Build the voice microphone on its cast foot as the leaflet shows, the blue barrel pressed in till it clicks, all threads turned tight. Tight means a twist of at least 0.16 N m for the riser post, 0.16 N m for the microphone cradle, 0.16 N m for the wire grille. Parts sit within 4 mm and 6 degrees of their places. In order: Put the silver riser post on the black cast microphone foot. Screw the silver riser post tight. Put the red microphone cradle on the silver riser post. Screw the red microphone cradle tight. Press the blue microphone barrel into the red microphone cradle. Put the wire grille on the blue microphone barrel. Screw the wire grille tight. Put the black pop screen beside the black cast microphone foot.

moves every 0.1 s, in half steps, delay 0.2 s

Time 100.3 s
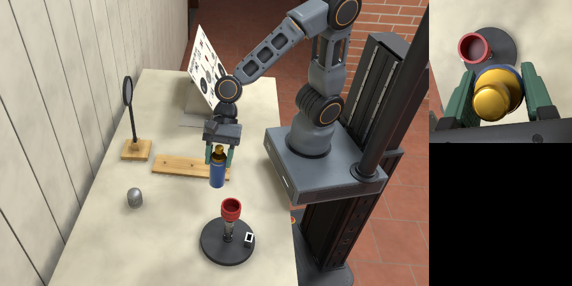C542 R508667412489582443402500518044e578582472

R522518461
R509522484
R502516497
hold
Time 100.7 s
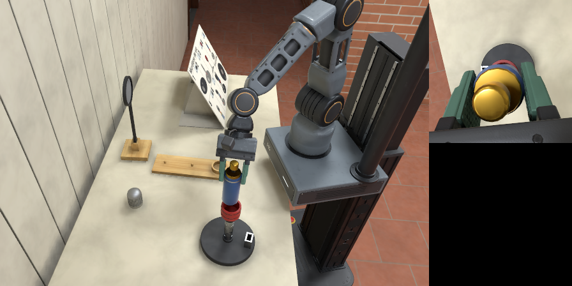C542 R516667398491582443401499515044e578582470

hold
hold
R499502502500498497500
R499508502
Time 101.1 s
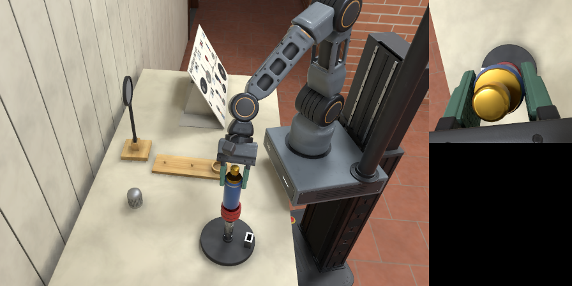C542 R516669398491581443401500515044e577582469

R499510502500500500500
R502510501
R502510501
R499508502
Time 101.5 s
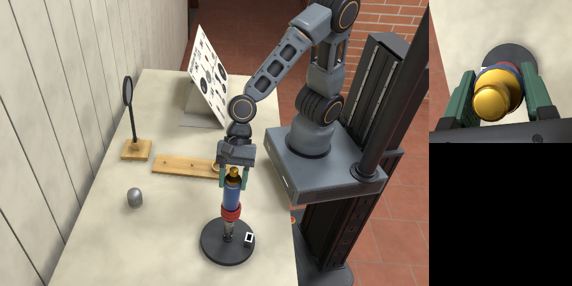C542 R516671398492582443401500514044e576583468

R499506502
hold
hold
R499498502
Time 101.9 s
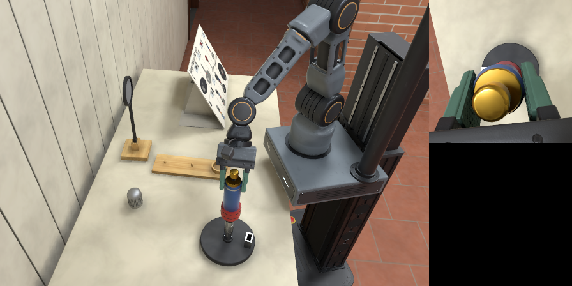C542 R516673398493581442401501514044e575583467

hold
R499504502
R499510502
R499516502
R499520502
R499524502
